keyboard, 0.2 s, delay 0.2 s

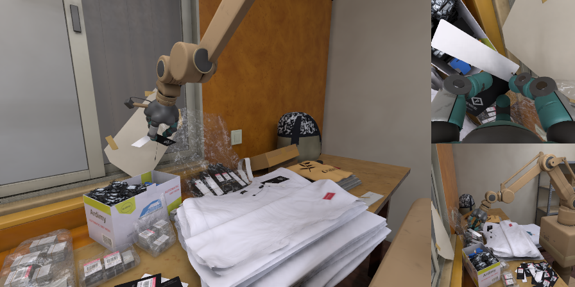R -199 76 655, -39 82 42, 18 -38 91, 30, tips 0 -27 120, 17 10 117, -24 14 121. Camera 371, 0 18 98, 100 3 0

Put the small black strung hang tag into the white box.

> a2 w1 x15
